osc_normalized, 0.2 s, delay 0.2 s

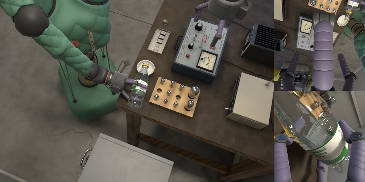R 539 170 873, 64 75 -18, 14 11 98, 81. L 584 360 1245, 0 0 -100, 0 -100 0, 102. Camera 924 -60 1817, -38 19 -90, 40 92 3

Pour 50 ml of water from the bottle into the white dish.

[0.000, 0.000, 0.000, 0.000, 0.000, 0.000, -0.40, 0.000, 0.000, 0.000, 0.000, 0.000, 0.000, -1.00]
